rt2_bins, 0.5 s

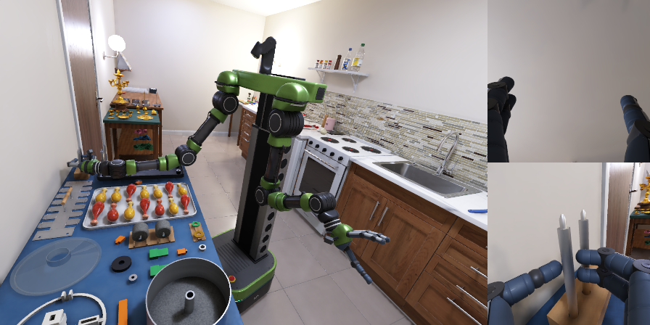R 764 -506 107, 30 -96 -1, -96 -30 0, 15, tips 0 -16 129, 12 16 130, -12 15 130. L 192 731 190, 22 97 8, 2 8 -100, 126, tips 0 75 145, 12 -74 147, -12 -74 147. Base. Camera 864 795 652, -65 -66 -39, -75 65 15

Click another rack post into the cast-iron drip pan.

0 128 128 128 128 128 128 255 128 132 126 128 126 128 128 125 127 128 128 128 128 128 128 0 128 128 128 128 128 128 128 128 128 128 128 128
